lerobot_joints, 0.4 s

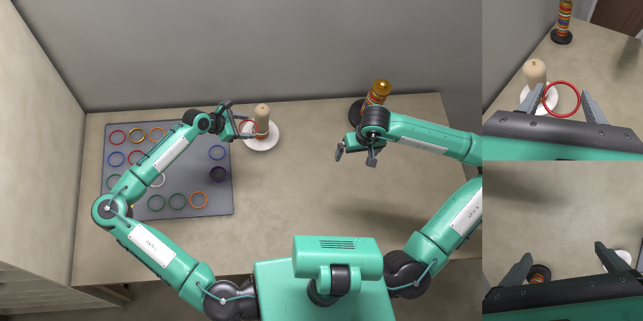R joints 121 52 -94 119 -64 98 -111, 452 -218 1071, 0 0 -100, 0 100 0, 110. L joints 96 48 -92 97 129 -48 135, 637 95 1006, 12 -80 -58, -99 -15 0, 66. Torso joints 526. Base. Camera -56 220 2281, 41 -6 -91, -15 -99 0
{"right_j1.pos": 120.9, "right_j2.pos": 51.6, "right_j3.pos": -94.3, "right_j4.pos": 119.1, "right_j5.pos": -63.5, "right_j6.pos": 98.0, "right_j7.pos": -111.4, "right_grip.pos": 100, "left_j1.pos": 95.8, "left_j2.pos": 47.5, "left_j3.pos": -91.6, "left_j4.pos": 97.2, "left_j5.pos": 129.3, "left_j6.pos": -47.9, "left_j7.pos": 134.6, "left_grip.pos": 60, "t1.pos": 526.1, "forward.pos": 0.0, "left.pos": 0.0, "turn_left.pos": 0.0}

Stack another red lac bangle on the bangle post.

{"right_j1.pos": 121.0, "right_j2.pos": 51.6, "right_j3.pos": -94.3, "right_j4.pos": 119.1, "right_j5.pos": -63.5, "right_j6.pos": 98.0, "right_j7.pos": -111.3, "right_grip.pos": 100, "left_j1.pos": 94.0, "left_j2.pos": 34.5, "left_j3.pos": -88.5, "left_j4.pos": 80.1, "left_j5.pos": 131.3, "left_j6.pos": -53.4, "left_j7.pos": 129.6, "left_grip.pos": 51, "t1.pos": 526.1, "forward.pos": -0.1, "left.pos": -0.1, "turn_left.pos": 0.0}
